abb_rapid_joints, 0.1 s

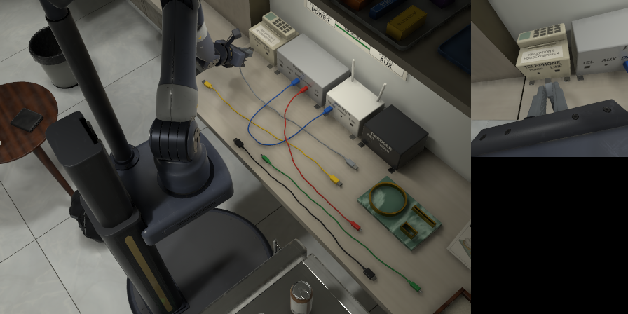R joints -48 52 106 46 -35 -20, 479 324 99, 77 22 -60, 28 -96 0, 15. Torso joints 536. Camera -165 -816 1418, 24 51 -83, 84 -54 -9
MoveAbsJ [-47.9,52.3,105.5,46.4,-35.3,-19.9], vmax, fine, tool0;
g_MoveTo 14.7;
Set_torso [535.6];

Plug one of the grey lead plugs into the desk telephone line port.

MoveAbsJ [-49.5,53.7,102.4,60.1,-37.4,-26.0], vmax, fine, tool0;
g_MoveTo 0.0;
